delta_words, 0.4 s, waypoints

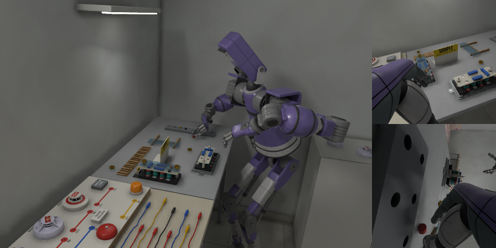R 94 734 1819, -77 53 -34, 41 0 -91, 13, tips 15 27 125, 15 67 125, 6 43 74, -10 40 66. L 258 520 1204, 11 91 41, 97 0 -25, 96, tips 15 12 123, 21 -106 124, 4 -106 125, -13 -107 122. Base. Camera 1582, 2 35 94, 100 -5 0

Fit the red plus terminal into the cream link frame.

R left 1 down 16 near 1 ccw 2 open 1t500500500i500500500m500500500r500500500 L right 0 B500500500
